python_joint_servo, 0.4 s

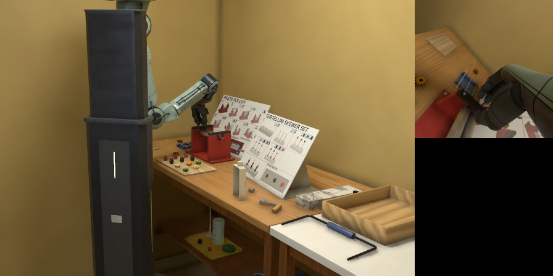R joints 44 4 115 39 -100 -77, 480 -201 1003, 19 -14 -97, 73 68 5, 26, tips 19 34 148, 30 79 150, 9 79 150, -13 49 79. Torso joints 776. Base. Camera -2002 -795 1523, 95 22 -23, 22 -97 1
arm.servo_j([0.763, 0.076, 2.013, 0.686, -1.742, -1.339])
arm.gripper.move(0.026)
arm.move_thumb(0.019, 0.034, 0.148)
arm.move_index(0.030, 0.079, 0.150)
arm.move_middle(0.009, 0.079, 0.150)
arm.move_ring(-0.013, 0.049, 0.079)
torso.move(0.776)
base.move(0.000, 0.000, 0.000)

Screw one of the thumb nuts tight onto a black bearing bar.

arm.servo_j([0.764, 0.100, 2.054, 0.695, -1.793, -1.297])
arm.move_thumb(0.019, 0.033, 0.148)
arm.move_index(0.030, 0.080, 0.150)
arm.move_ring(-0.013, 0.049, 0.080)
